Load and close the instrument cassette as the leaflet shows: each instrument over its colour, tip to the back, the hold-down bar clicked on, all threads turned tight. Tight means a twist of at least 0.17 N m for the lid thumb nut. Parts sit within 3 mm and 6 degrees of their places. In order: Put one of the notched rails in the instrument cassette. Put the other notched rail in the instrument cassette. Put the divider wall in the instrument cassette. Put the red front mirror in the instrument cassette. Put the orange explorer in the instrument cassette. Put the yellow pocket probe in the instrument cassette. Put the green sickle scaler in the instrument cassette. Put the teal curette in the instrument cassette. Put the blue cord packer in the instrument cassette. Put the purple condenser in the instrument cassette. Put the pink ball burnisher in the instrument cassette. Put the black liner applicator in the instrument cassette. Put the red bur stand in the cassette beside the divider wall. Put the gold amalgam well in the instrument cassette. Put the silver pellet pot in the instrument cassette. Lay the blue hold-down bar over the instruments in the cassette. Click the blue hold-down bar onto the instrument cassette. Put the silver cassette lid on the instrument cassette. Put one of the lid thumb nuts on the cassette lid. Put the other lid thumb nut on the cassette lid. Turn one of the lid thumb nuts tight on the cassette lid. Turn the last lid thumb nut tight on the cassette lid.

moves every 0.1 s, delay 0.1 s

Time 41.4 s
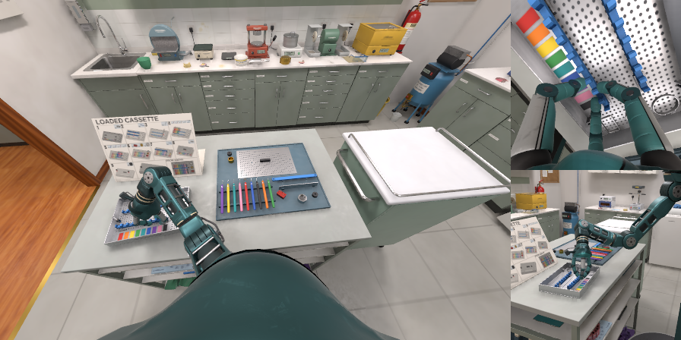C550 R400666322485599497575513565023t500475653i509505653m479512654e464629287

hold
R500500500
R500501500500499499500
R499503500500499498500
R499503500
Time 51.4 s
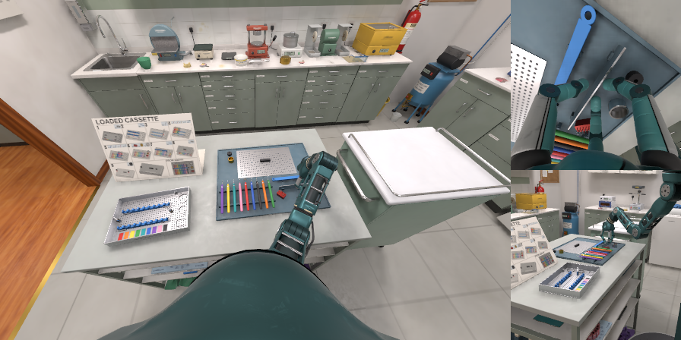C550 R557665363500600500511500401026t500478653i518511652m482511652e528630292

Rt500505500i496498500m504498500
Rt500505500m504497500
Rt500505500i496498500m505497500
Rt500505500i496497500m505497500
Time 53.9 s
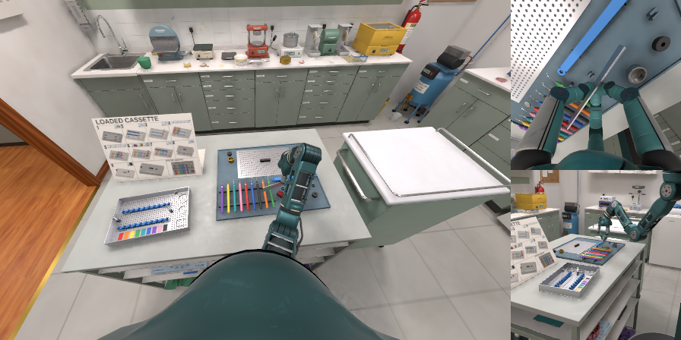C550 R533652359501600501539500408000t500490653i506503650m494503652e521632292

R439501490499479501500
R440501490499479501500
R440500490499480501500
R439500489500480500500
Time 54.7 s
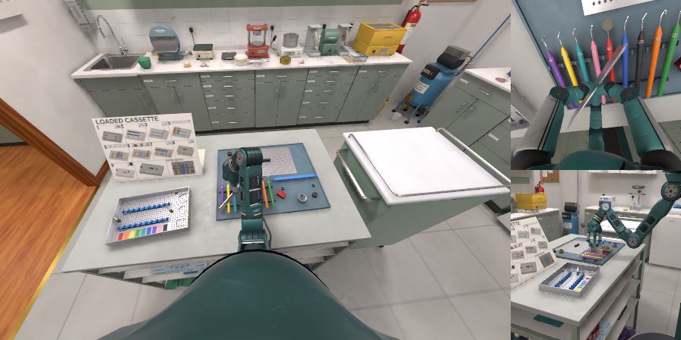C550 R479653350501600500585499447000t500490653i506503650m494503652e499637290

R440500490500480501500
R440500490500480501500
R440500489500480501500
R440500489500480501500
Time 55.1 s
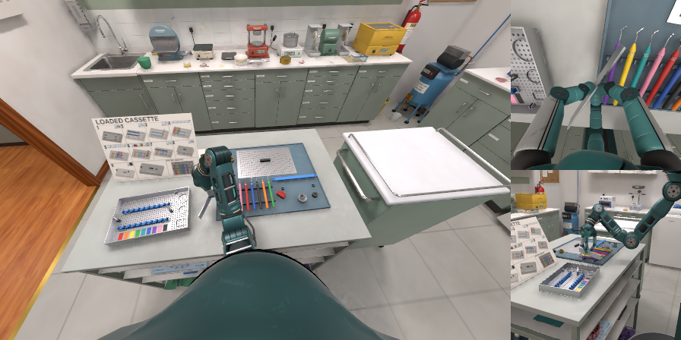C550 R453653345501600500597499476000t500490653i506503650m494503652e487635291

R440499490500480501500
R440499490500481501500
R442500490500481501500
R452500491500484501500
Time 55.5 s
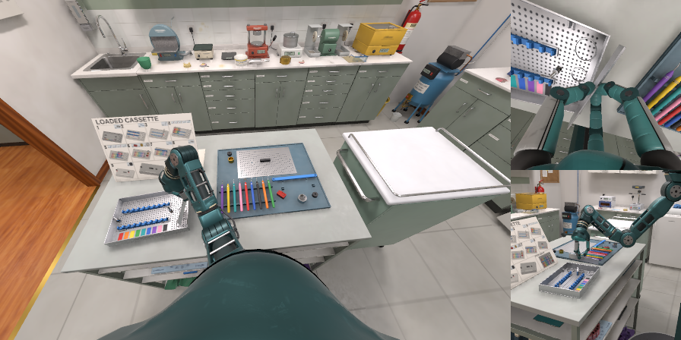C550 R426653341501600500600499505000t500490653i506503650m494503652e474630293

R464499493500488501500
R481499497500493501500
hold
hold
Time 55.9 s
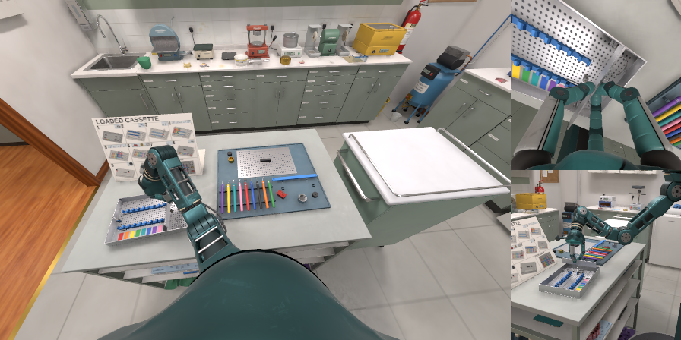C550 R413653339500600500598500521000t500490653i506503650m494503652e465624294

hold
hold
hold
R502506501503501504500
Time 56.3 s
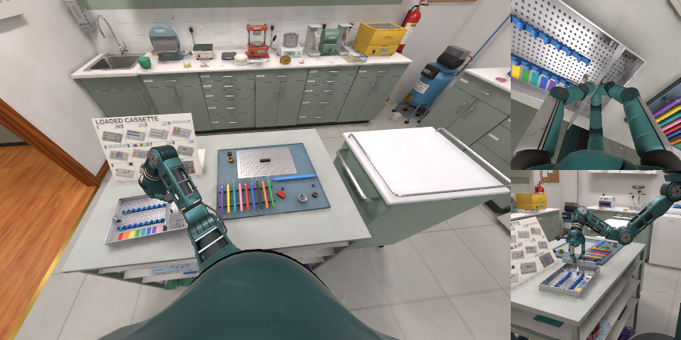C550 R413653339500600500598500521000t500490653i506503650m494503652e465624294

R504511501504501507500
R504512501503500505500
R502511500
R501507497
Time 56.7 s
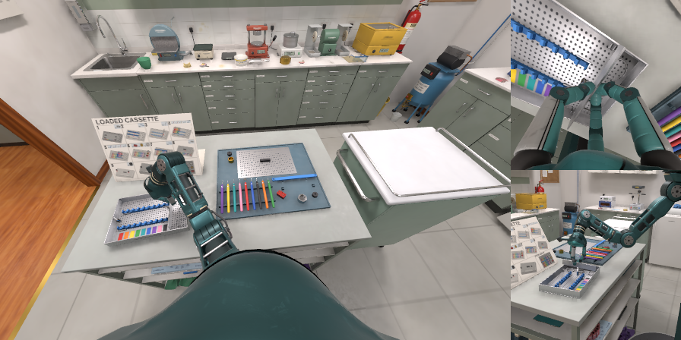C550 R414657339493600504598506520000t500490653i506503650m494503652e469629291

R501503494
R500503497497500499500
R499506499494500497500
R499506500496500495500
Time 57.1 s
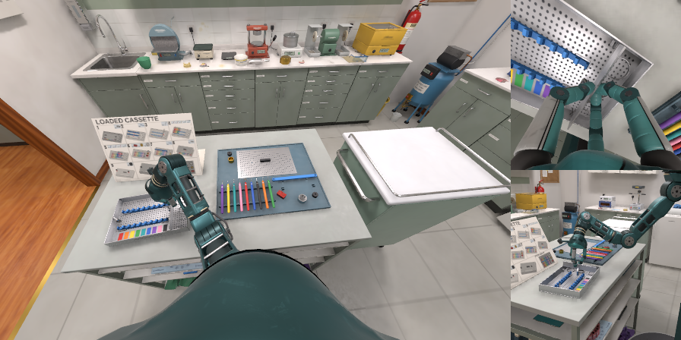C551 R414659338494600502598505520000t500490653i506503650m495503651e470629290

R498505501500500493500
R498505500501500494500
R498505500501500495500
R498504500
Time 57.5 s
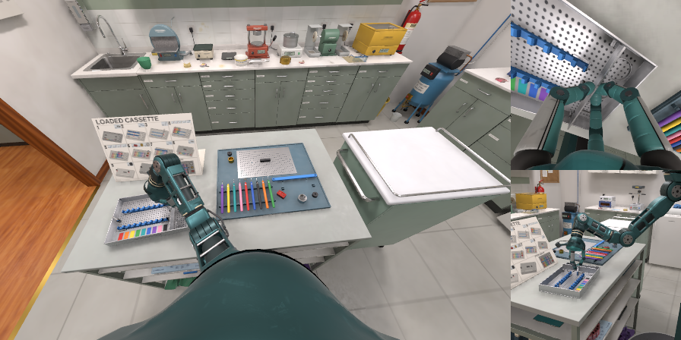C550 R414662339504600501598496520000t500490653i506503650m495503651e466626292

R498503500
R498503500
R497503499
R497503499
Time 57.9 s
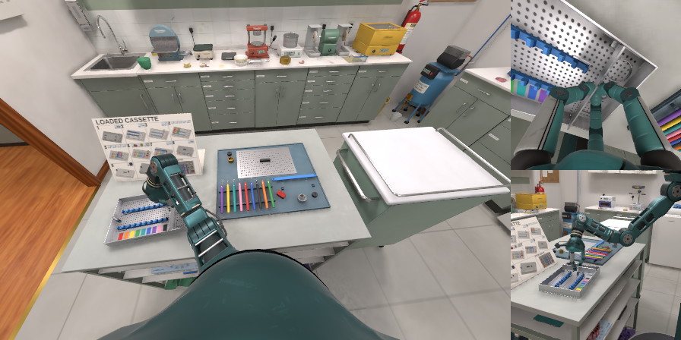C550 R413662339504600501598496520000t500489653i506503650m495503651e465626292

R497503500500500501500
R500501501499500506500
R503500501497500510500
R503501501497500508500
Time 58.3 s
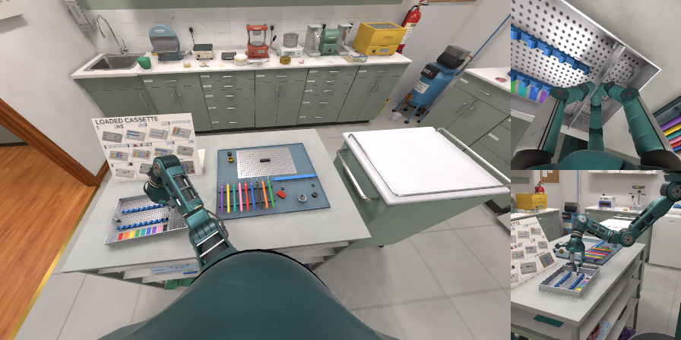C550 R413663339499600500598501520000t500489653i506503650m495503651e466627292

R503502501
R501503500
R499503500
R499504500
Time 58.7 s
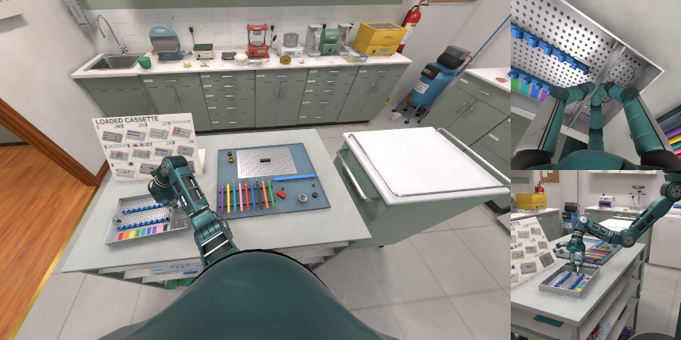C550 R414664339494600498598506520000t500489653i506503650m495503651e469628291

R500505500
hold
R500503500
hold
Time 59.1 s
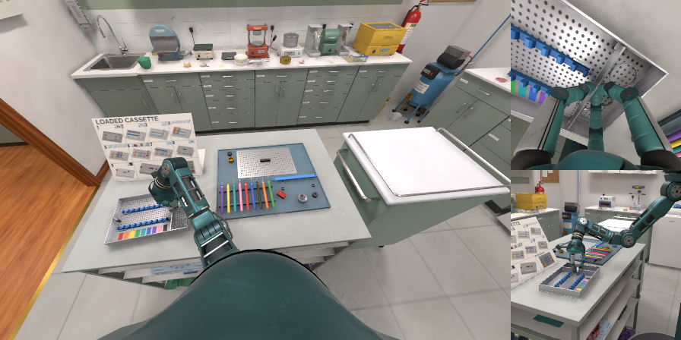C550 R413666339494600498598506520000t500489653i506503650m495503651e469629291

hold
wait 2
Rt500512494i488493493m513493492
Rt500501500i499500500m501500500
Rt500499500i501500500m499500500
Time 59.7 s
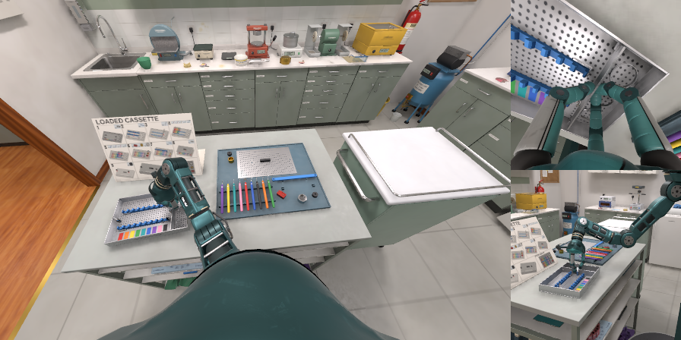C550 R413666339494600498598506520000t500489653i506503651m494503652e469629291

Rt500499500i501501500m499501500
Rt500499499i502501499m499501499
Rt500498499m498501499
Rt500495499i505503501m493504500
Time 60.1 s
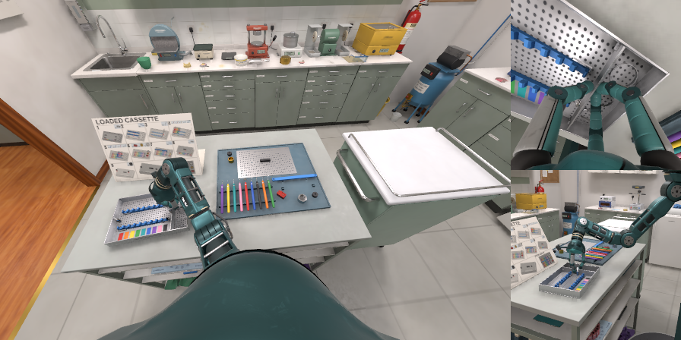C550 R414666339494600498598506520005t500486653i508505651m492504652e469629291

Ri506504501m492505500
Rt500498500i505503502m494503501
hold
R500498500t500501500m500500501
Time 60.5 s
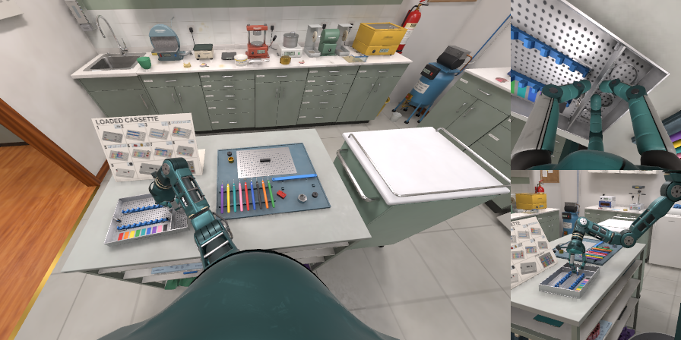C550 R413666339494600498598506520017t500482653i513508652m485509652e469629291

R500495500
R500490500
R500484500
R500485500
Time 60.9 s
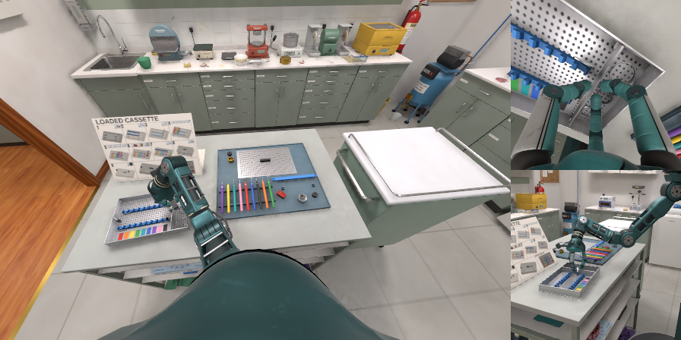C550 R414663339494600498598506520017t500483653i514508652m485508653e469628291

hold
hold
hold
R500492500t500498500i503502500m498501500
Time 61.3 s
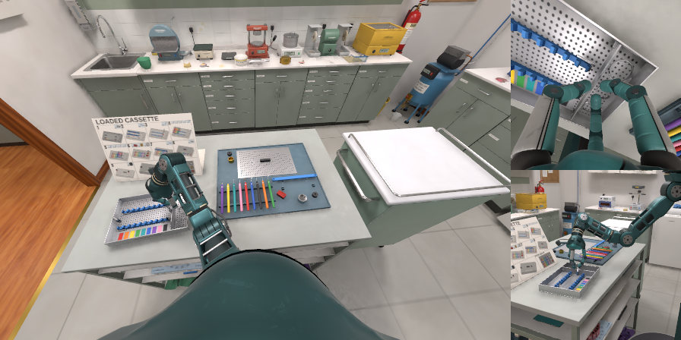C550 R413660339494600498598506520017t500483653i514508652m485508653e469627292

R502486500
R510487501500504500500t500498500
R522492503500509499500
R539497506500516499500
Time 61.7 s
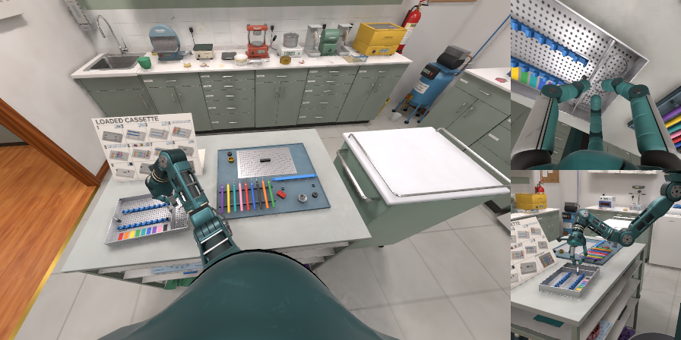C550 R418655339495600499599506513022t500481653i517510652m484509653e471628293

R553500508500522499500
R559501509499525498500
R559501509499525498500
R559501509500525498500
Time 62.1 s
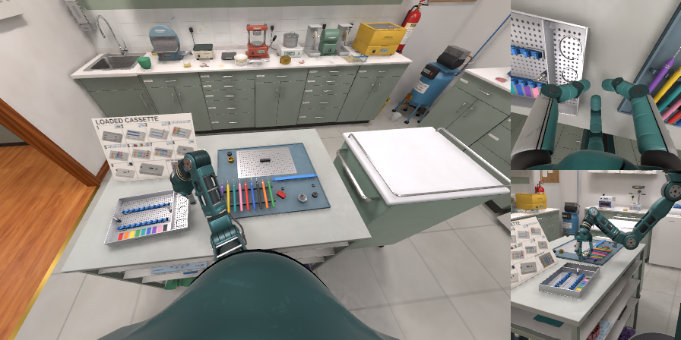C550 R439655342496600499598504482022t500481653i517510652m484509653e480634290

R559501508500525498500
R559501508499525498500
R559501509499524498500
R559501510500524498500
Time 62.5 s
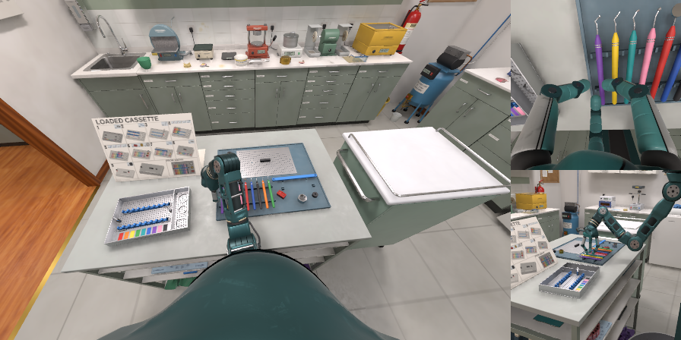C550 R465656346497600500585502447022t500481653i517510652m484509653e491639286

R557501509500524497500
R547501507500520498500
R534501505499515498500
R519501503500508498500
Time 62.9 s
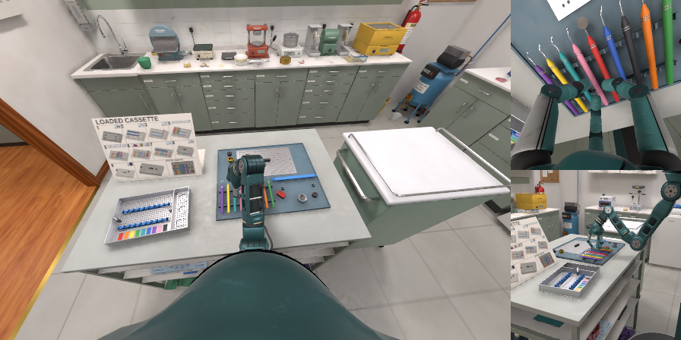C550 R488656349499600500563501423022t500481653i517510652m484509653e499640284

R506500501
R500500500500500500500
hold
hold
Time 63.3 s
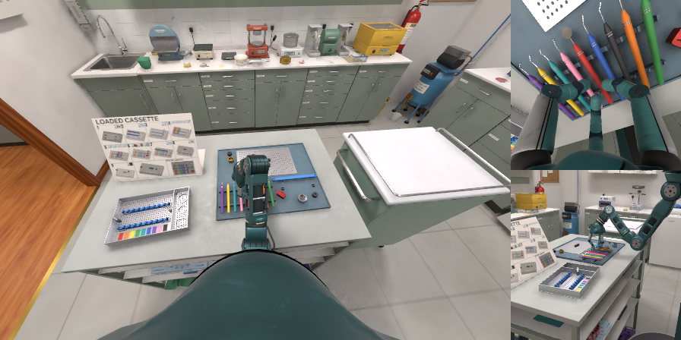C550 R491656350500600500560500420022t500481653i517510652m484509653e501640284

R498508502
R497516504
R498517503
R499514502
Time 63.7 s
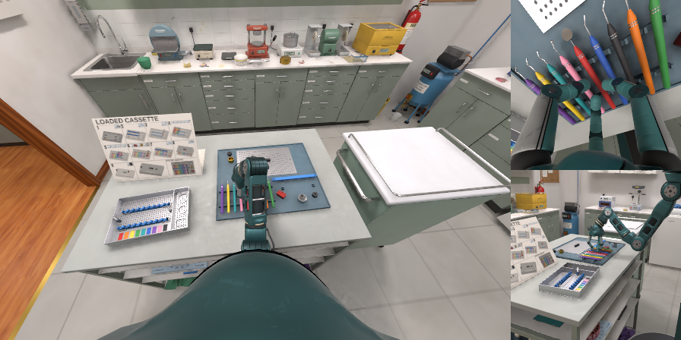C550 R490660351500600500560500420022t500481653i517510652m484509653e501641283

R501513501
R502510500
R501506500
hold
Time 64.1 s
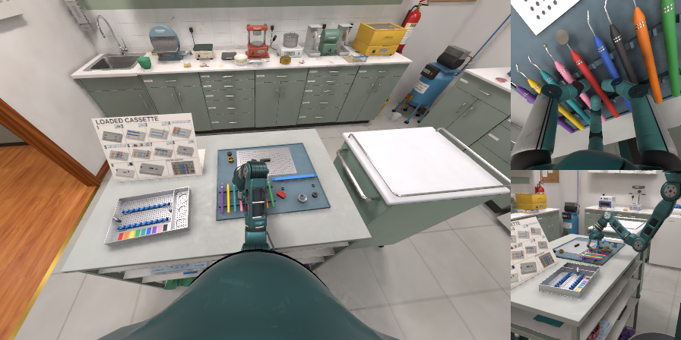C550 R490665351500600500560500420021t500481653i516509652m484509653e501642281

hold
Ri502501501
Ri497498500
hold
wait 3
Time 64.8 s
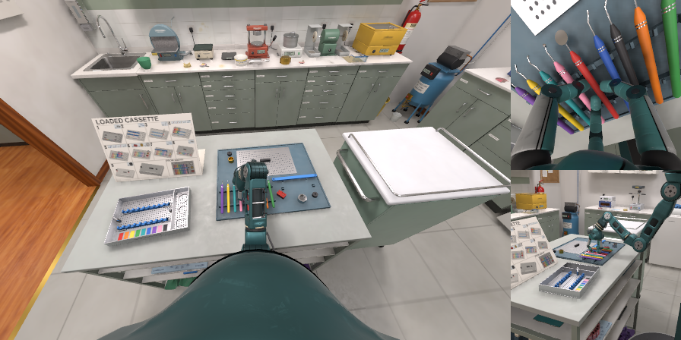C550 R491666351500600500560500420020t500481653i514508652m483510653e501642280

Ri498499500
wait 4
R500486500
R500472501500500499500
R500473504502497498500
R499483507504492495500
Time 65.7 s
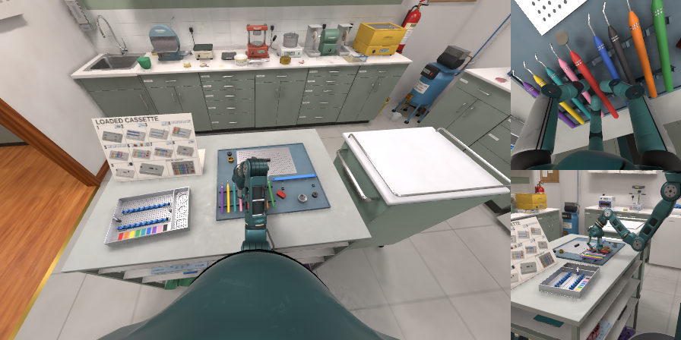C550 R491660351500600500560500420020t500481653i514508653m483510653e501640283

R498491516508483489500
R496495526512474484500
R492495531515470481500
R488493532516470481500i497499500
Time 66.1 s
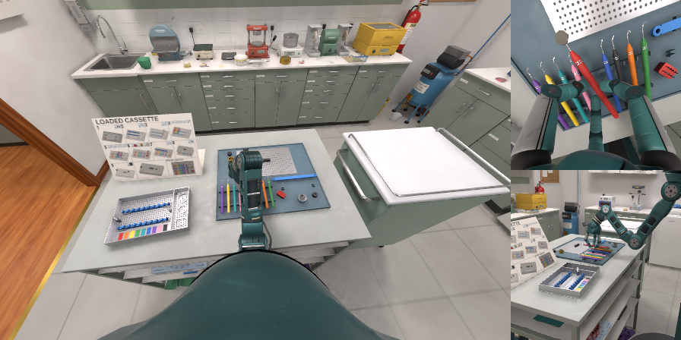C550 R490654358514598514578498437020t500481653i514508653m483510653e498638288

R485490532516470481500
R482488531516469481500
R477486530516469481500
R472485528516469481500
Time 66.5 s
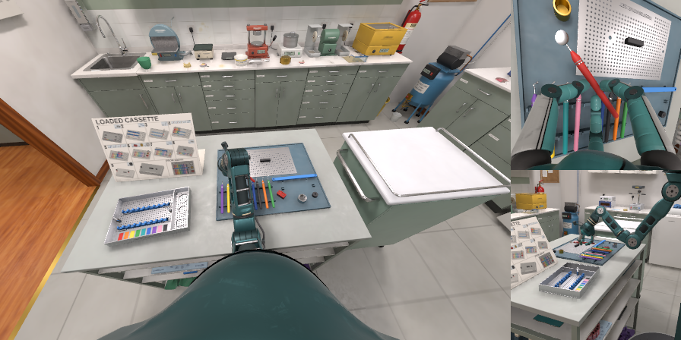C550 R483649375528582550596479481020t500481653i514508654m483510653e492636290

R467483526517469482500
R464483523517470482500
R461482520517470482500
R457481517517470481500
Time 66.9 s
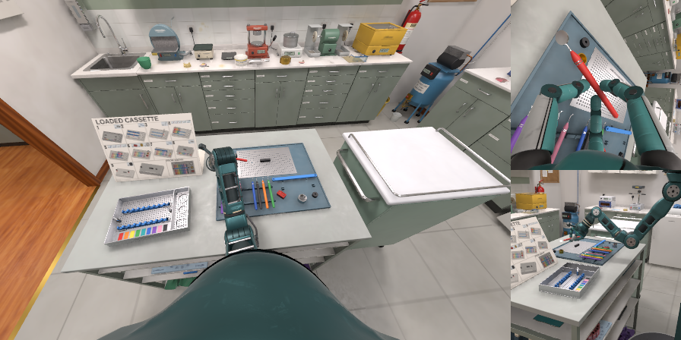C550 R470642386520562576589456512020t500481653i514508654m483510653e488635291

R454482513517469481500
R451483509517469482500
R449484504517470482500
R448484500517470482500
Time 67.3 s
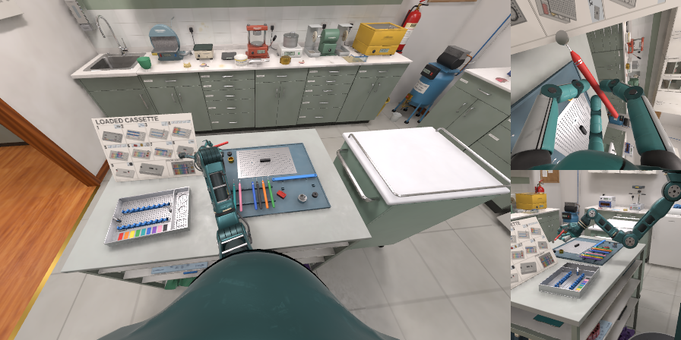C550 R449634393495538593562428532020t500480653i514508654m483510653e483633292

R447486494518470482500
R446489490518470482500
R446491485518470481500
R447493481518470482500
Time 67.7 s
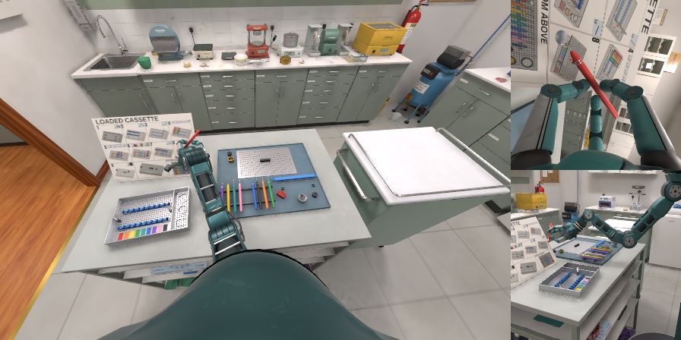C550 R425628391461519590524407530020t500480653i514508654m483510653e478632292

R449496477518470482500
R451498474518470482500
R453500470519470482500
R455503468519470482500
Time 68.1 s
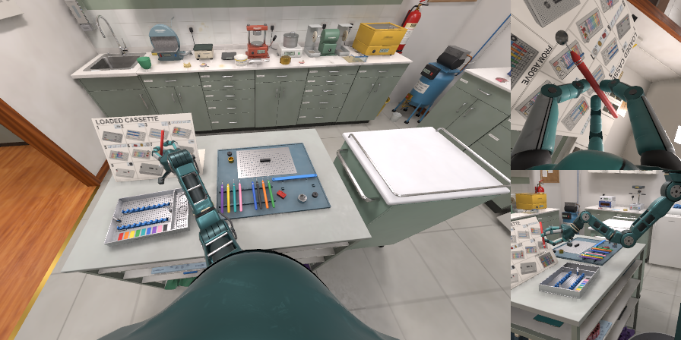C550 R401625381428513569488401505020t500480653i514508654m483510653e472629292

R459506466519470482500
R463508464519471482500
R467511463519471483500
R470513462519470483500
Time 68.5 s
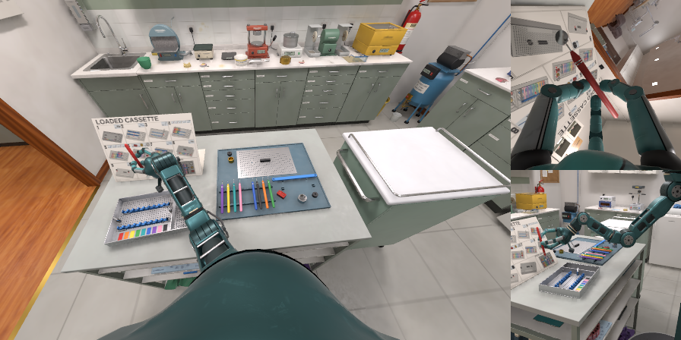C550 R382628365409520536467412467020t500480653i514508654m483510653e466627291

R474514463520470483500
R478516464521471483500
R482518465521472483500
R485518466520471483500
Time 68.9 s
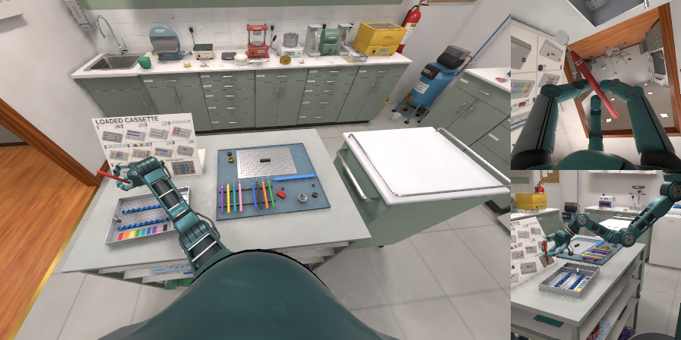C550 R370635348408539503471436429020t500480653i514508654m483510653e460625289

R488518469521471483500
R491518472521472483500
R494517475521472484500
R496517477521471484500
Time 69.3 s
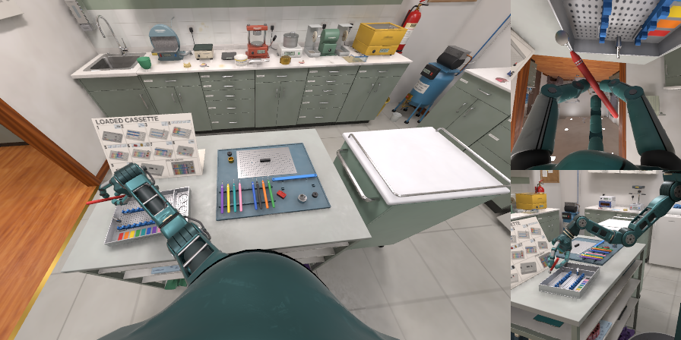C550 R365645332428567481499471404020t500480653i514508654m483510653e453622285

R497516481522472484500
R498514484523472484500
R499512487523472485500
R499510490522473485500
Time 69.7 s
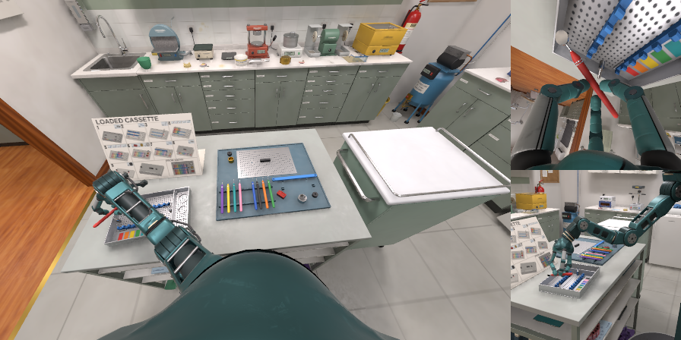C550 R364651325453586481532496405020t500480653i514508654m483510653e448620283

R499508494518477487500
R499504496514483491500
R500502499508491496500
hold
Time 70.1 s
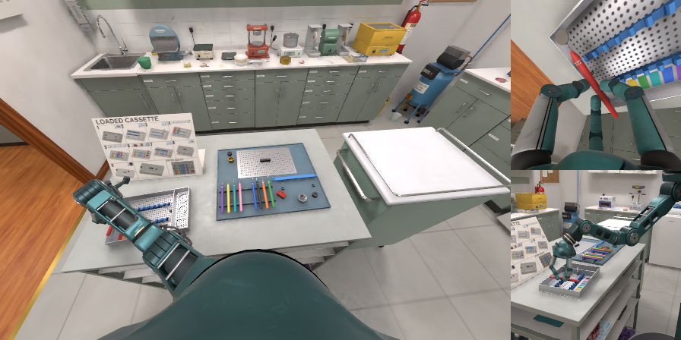C550 R364655322476597495564512424020t500480653i514508654m483510653e444619279

hold
hold
R500507499
R500514499499500499500
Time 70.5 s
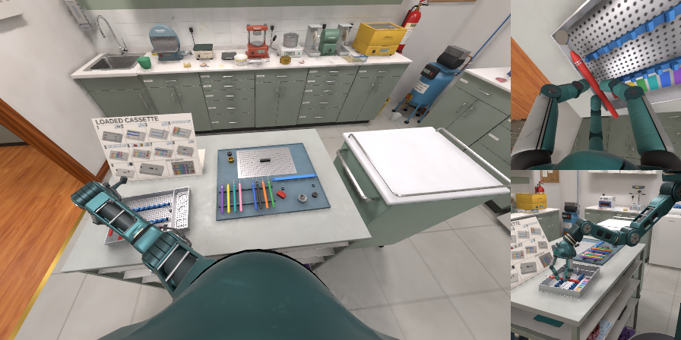C550 R364655322476597495565512425020t500480653i514508654m483510653e444619279

R500518499
R500517500
R501515500
R501512500
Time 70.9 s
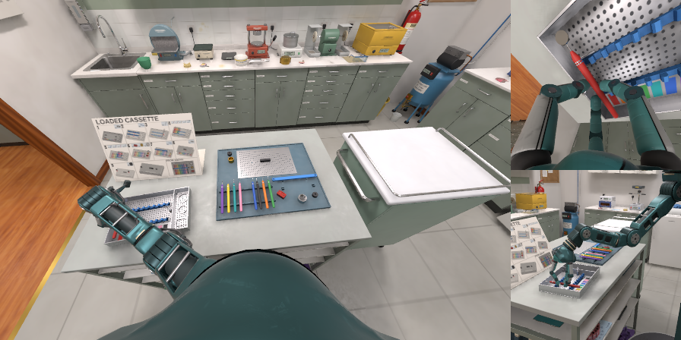C550 R364662322477597494565511425020t500480653i514508654m483510653e445619278

R500507500
R500503500
hold
hold
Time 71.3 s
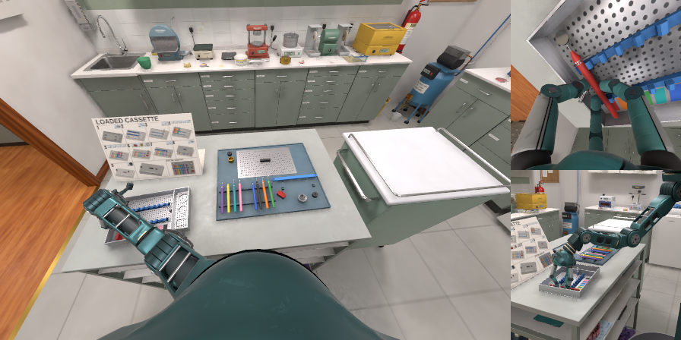C550 R364666322477597495565511425020t500480653i514508654m483510653e445620278

Ri498499499
Ri499500500
Rt500499500i501500500
Rt500498500i501501500m499501500
R500500500t500497500i502501500m498501500
Rt500497500i502501500m497502500
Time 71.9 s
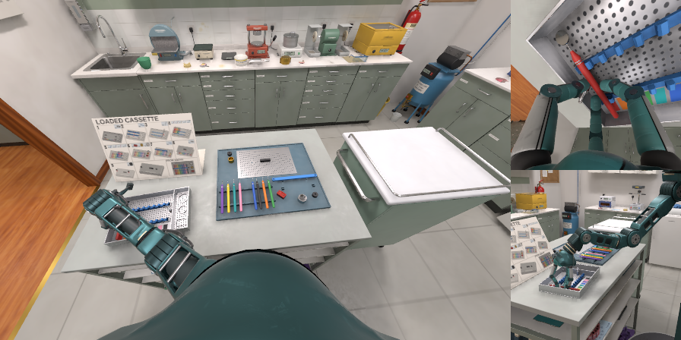C550 R364666322477597494565511425021t500480653i514508654m483510653e445620278

Ri503502500m496502500
Rt500499500m496502500
Rt500501500
Rt500501500m497501500
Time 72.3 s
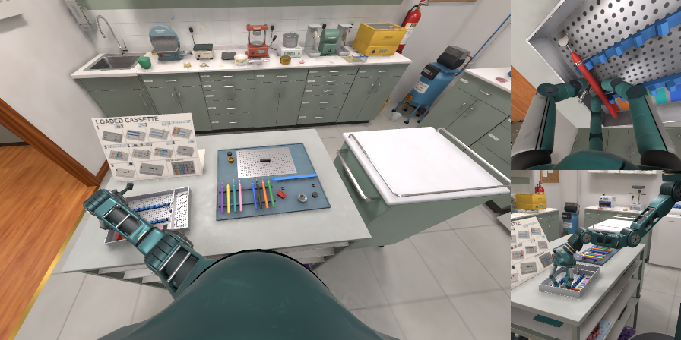C550 R364666322477597494565511425027t500477653i517510654m480512653e445620278

hold
R499499499
hold
R499499500m500500501
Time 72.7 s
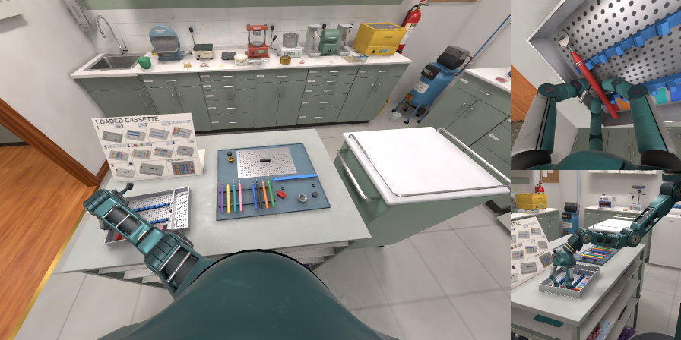C550 R364666322477597494565511425029t500478653i518510654m478513652e445620278

R499497500m501499500
R500489500
R500482500i503502499m503498500
R500486500i502501499m502499500
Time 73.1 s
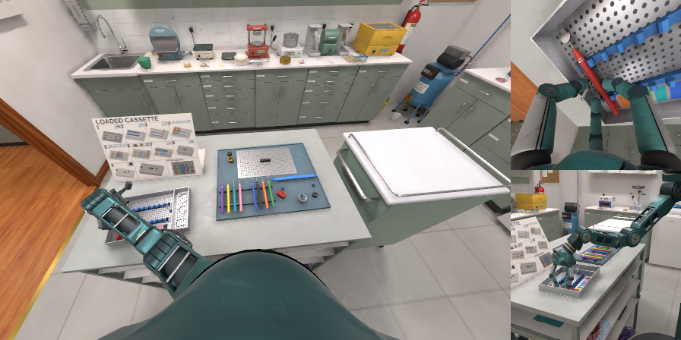C550 R364664322477597495565511425029t500478653i518510654m478513653e445619278

Rm502499500
hold
hold
R500490500t500502499i497498499m502499499
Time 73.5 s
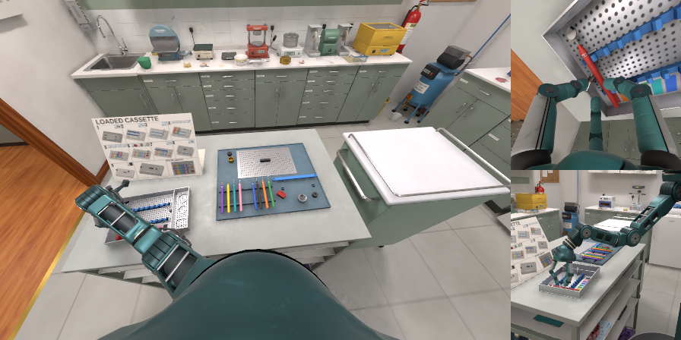C550 R364660322477597494565511425028t500478653i520511653m480511653e444619279

R502481501t500505498i493496497m507496497
R511483503499502500500t500502500i497498499m502499499
R524491505499505499500t500504499i495497498m505497498
R541497509499509497500t500499501i502501501m499501501
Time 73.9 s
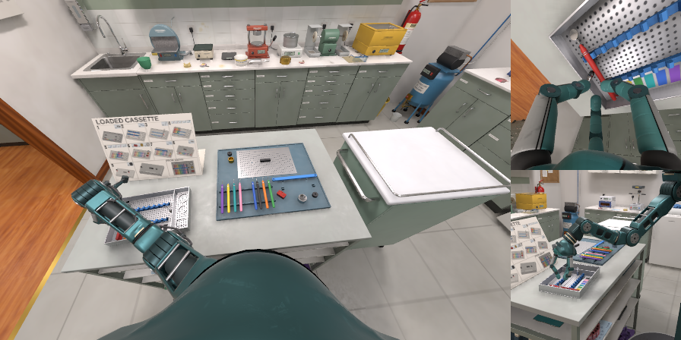C550 R367654323477597494563511423020t500481652i515509651m484509651e445619279

R555499512498512496500t500501500i498499500m502499500
R561501513498513496500t500499501i503502502m498501502
R563502514498514496500i502501501
R562502514498514496500m498501501
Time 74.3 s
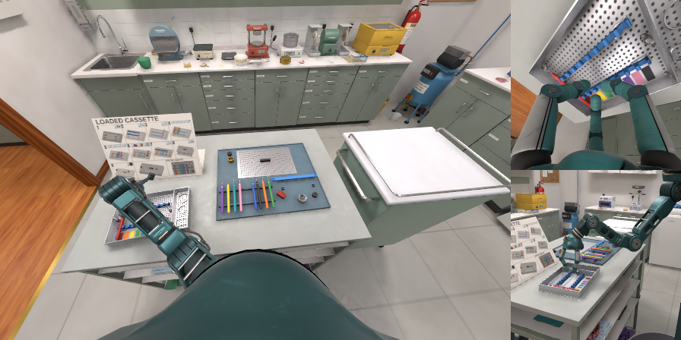C550 R391654328480598497549507413020t500481652i515509652m485509652e455628279

R562502514498513496500
R562502514498513496500
R562501513498513495500
R562501514498514495500
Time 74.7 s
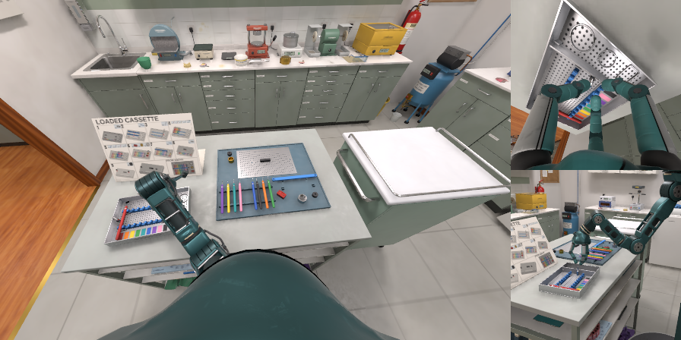C550 R418654333484599498530503405022t500481652i517510653m483510653e468635279

R562502514498514496500
R562502514498513496500
R562501514499513495500
R562501514499513495500
